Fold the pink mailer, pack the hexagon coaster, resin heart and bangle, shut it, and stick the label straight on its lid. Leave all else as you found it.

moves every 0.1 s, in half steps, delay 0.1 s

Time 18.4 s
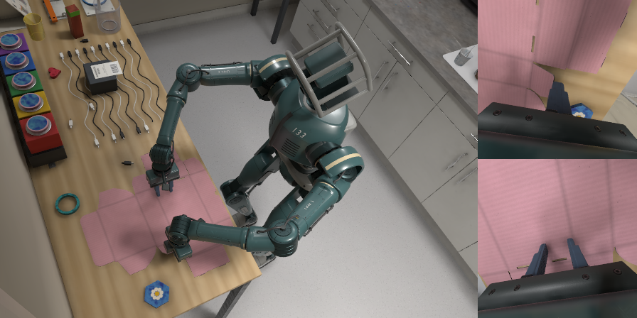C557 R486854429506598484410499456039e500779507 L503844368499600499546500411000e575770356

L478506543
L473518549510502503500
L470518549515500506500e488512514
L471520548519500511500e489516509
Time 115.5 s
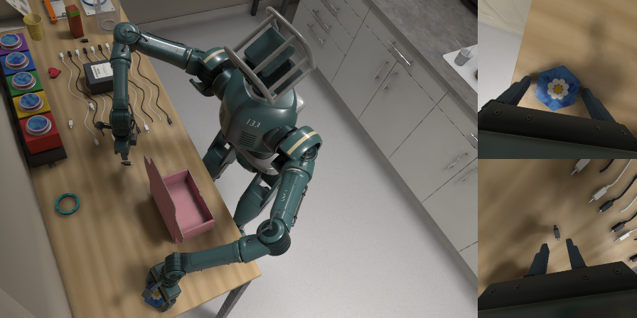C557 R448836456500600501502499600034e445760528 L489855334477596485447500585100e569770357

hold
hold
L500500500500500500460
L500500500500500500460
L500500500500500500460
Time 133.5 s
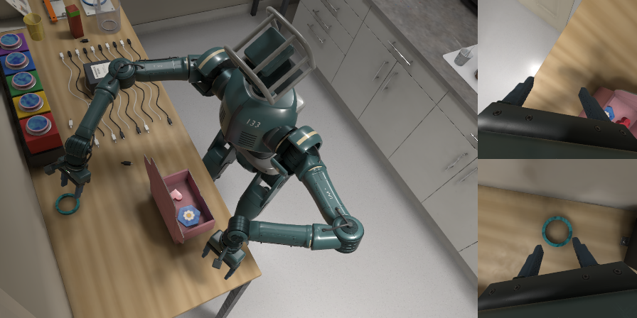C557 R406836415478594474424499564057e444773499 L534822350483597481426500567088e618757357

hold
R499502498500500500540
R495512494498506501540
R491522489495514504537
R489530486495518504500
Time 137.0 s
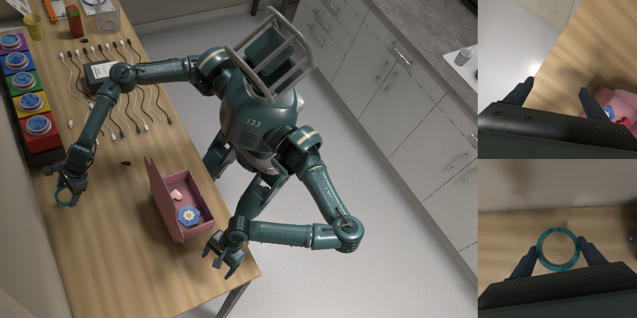C557 R403836411468591474438500579078e445772495 L534822350483597481426500567088e618756357

R570398544500496500500
R588412553502494499500
R597420559502494499500
R598422560502494499500e505458562
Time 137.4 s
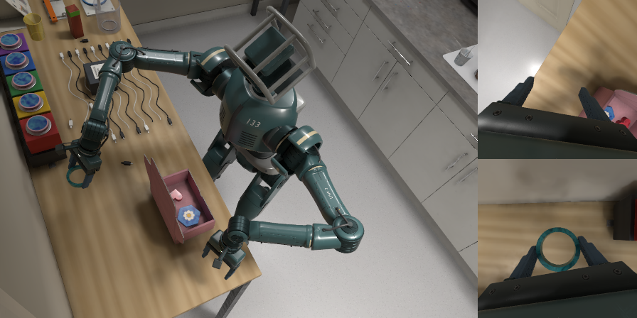C557 R418814419468591473436500577078e443761509 L534822350483597481426500567088e618757357

R600424559502494499500e509458554
R601428561503494498500
R608442563508494494500
R616458570514494489500
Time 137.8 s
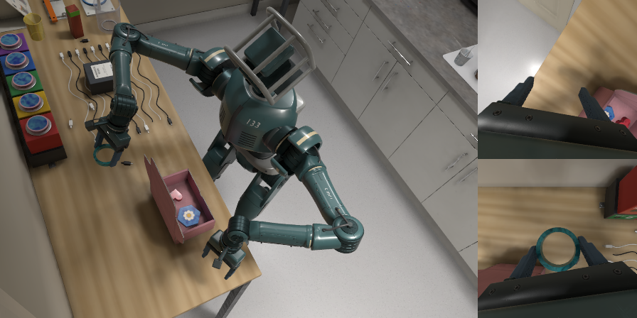C557 R440798432470591472433500574078e445753521 L534822350483597481426500567088e618757357

R621478570521494481500e509474511
R625492572524494476500e508474504
R627500571526494475500
R628508562526494477500
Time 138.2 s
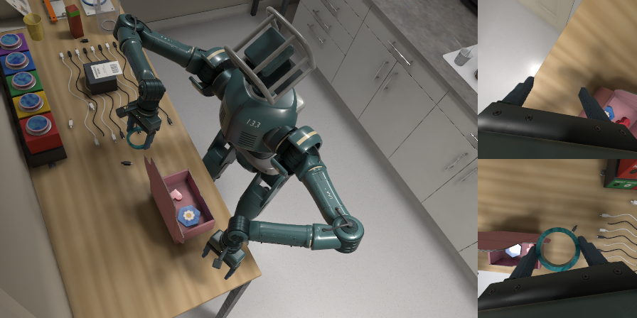C557 R466792446482597483429500571078e447747525 L534822350483597481426500567088e618757357

R620526523516492485500
R608546476507492492500
R581562429494492502500e514488382
R557570397485494510500e522496373
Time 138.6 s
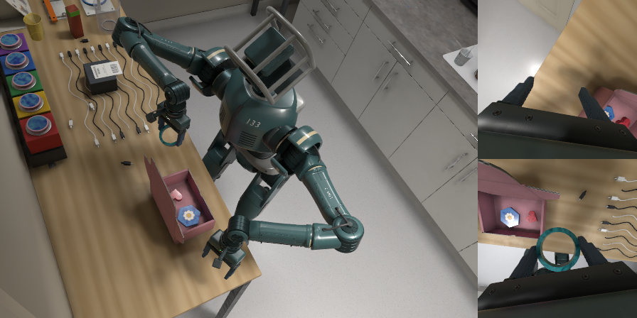C557 R491797451494600493426500567078e448744513 L534822350483597481426500567088e618757357

R544574384480494513500e530508373
R541574381478494514500
R540574379478492514500
R540574382478492514500
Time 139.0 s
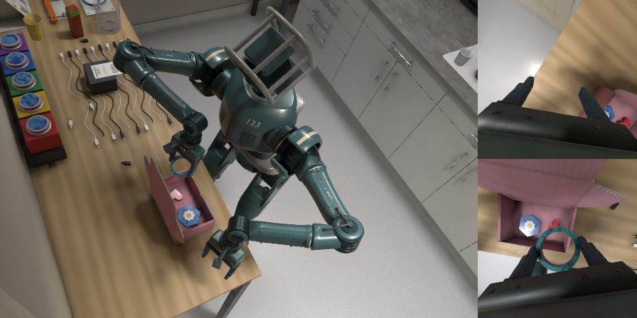C557 R501813428484597482423499564078e454744486 L534822350483597481426500567088e618757357

R535580399479494512500
R528584425483496508500
R515590458491498505500e527552451
R508590484e520546467
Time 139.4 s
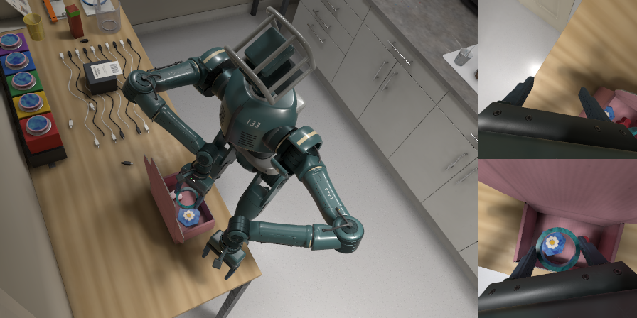C557 R508829407476592469420500560078e463754466 L534822350483597481426500567088e618757357

R503574495e508542481
R502554499e506532488
R500540500e504526492
R500530500
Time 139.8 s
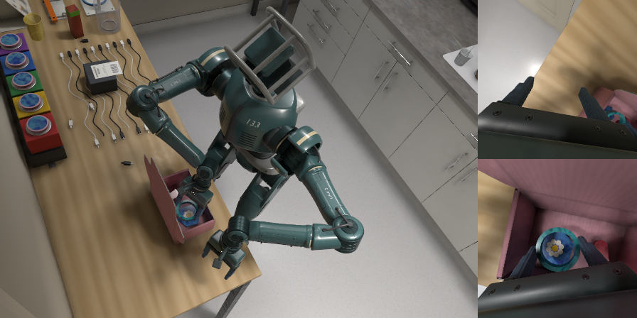C557 R508845405476591468420500560078e466762461 L534822350483597481426500567088e618757357

R500518500
hold
hold
hold
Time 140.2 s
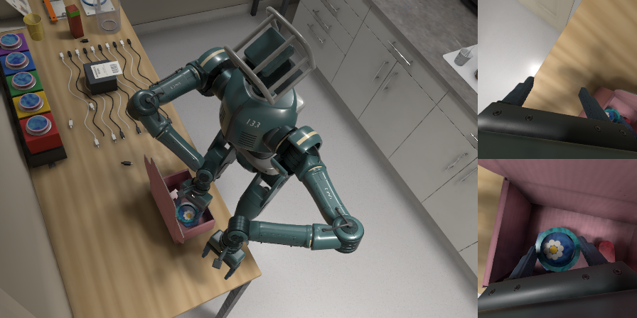C557 R508850405476591467420500560078e466765460 L534822350483597481426500567088e618757357

R500498500500500500511
hold
hold
hold
R500484500
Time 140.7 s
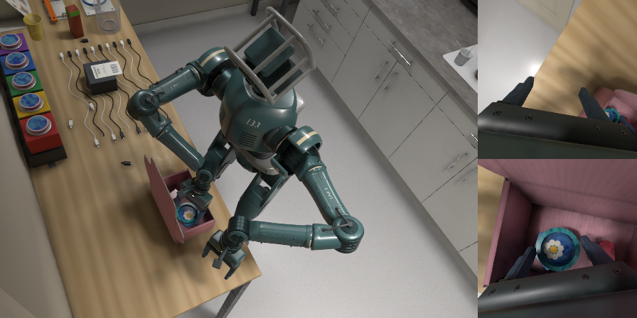C557 R508849405476591467420500560089e466765460 L534822350483597481426500567088e618757357

R500454500
R500430500
R500418500
R500422500e498448517
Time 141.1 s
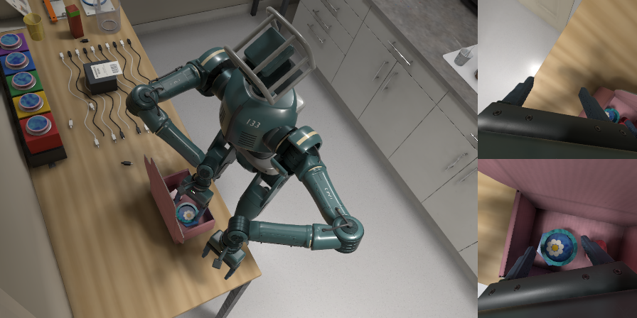C557 R508841405476591467420500560089e465760462 L534822350483597481426500567088e618757357

R500436500
R500458500
hold
hold
